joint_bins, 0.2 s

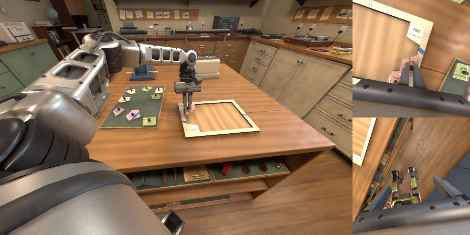R joints 152 40 -109 108 -40 99 -116, 306 -153 331, 0 0 -100, 0 -100 0, 110. L joints 104 47 -115 73 118 -85 70, 497 293 67, -17 -20 -97, -75 66 0, 10. Torso joints 296. Base. Head 38 41. Camera 106 52 397, 59 47 -66, 62 -78 0

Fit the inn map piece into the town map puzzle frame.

128 128 128 128 128 128 128 255 128 128 127 129 128 129 128 0 128 128 128 128 128 128
